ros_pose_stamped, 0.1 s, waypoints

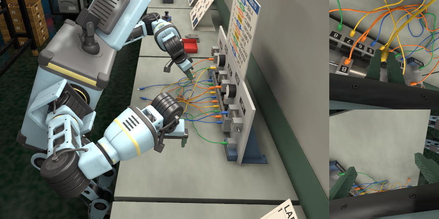R 406 -342 240, 0 33 -94, -100 1 0, 110. L 531 179 194, 45 20 -87, -39 92 1, 13. Base. Camera 387 -1042 912, 2 80 -60, 100 0 2
right_pose: {position: {x: 0.4059, y: -0.3422, z: 0.2401}, orientation: {x: -0.694, y: 0.701, z: 0.118, w: 0.118}}
right_gripper: {position: 0.1096}
left_pose: {position: {x: 0.5312, y: 0.1788, z: 0.1937}, orientation: {x: -0.191, y: 0.949, z: 0.056, w: 0.246}}
left_gripper: {position: 0.0125}
base: {forward: 0.0000, left: 0.0000, turn_left: 0.000}

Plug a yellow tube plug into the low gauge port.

right_pose: {position: {x: 0.4065, y: -0.3424, z: 0.2402}, orientation: {x: -0.691, y: 0.702, z: 0.120, w: 0.120}}
left_pose: {position: {x: 0.5623, y: 0.1334, z: 0.2037}, orientation: {x: -0.100, y: 0.962, z: 0.026, w: 0.253}}
left_gripper: {position: 0.0000}
base: {forward: 0.0000, left: 0.0002, turn_left: 0.000}
